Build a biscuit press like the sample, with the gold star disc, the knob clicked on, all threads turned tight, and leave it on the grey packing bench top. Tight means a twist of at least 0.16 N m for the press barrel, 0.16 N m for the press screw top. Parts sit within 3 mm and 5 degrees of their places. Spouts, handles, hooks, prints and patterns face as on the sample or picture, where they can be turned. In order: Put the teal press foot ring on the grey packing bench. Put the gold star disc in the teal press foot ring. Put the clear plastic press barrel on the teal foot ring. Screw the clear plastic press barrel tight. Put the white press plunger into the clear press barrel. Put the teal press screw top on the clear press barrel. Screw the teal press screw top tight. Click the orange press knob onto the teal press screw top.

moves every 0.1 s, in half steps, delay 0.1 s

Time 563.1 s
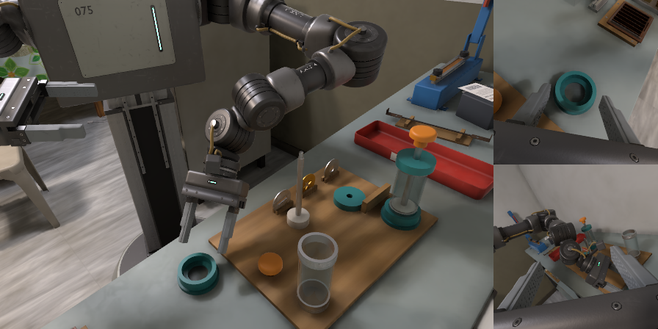C535 R435563372599513511508519402092e320592374 L474620361472569434408500539054e553559429

R527620467486516528500 L580476607498520501469
R530632463484518532500 L581476613501522502500
R530634463486518533500 L582476614501524502500e575472664
R527634462486516533500 L582476614498524501500e560466673
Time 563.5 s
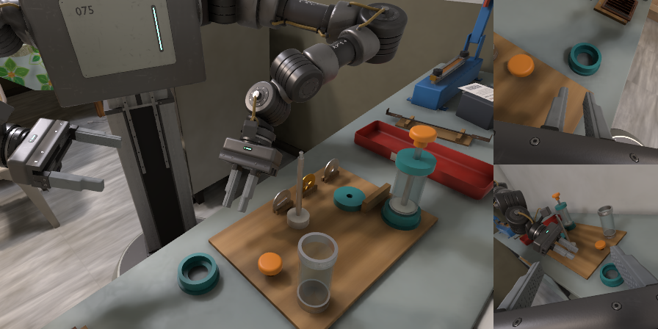C535 R442589364594534497494509401092e325597375 L491615384462569438415500553023e570556455

R523626464490514531500 L587478614498524501500
R522612469491514528500 L590480612498524501500
R517590477493512524500 L598488601499526503500
R513574482496508521500 L607500589499526503500
